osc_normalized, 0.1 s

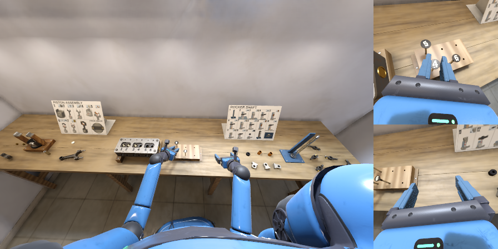R 461 -308 168, 76 -4 -65, -5 -100 0, 94. L 581 0 127, 62 -49 -61, -62 -79 0, 25. Base. Camera 109 -12 906, 66 -10 -74, -15 -99 0

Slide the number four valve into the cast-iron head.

[0.000, 0.000, 0.000, 0.000, 0.000, 0.000, -1.00, 0.002, 0.006, 0.120, 0.000, 0.000, 0.000, 0.69, 0.000, 0.000, 0.000]
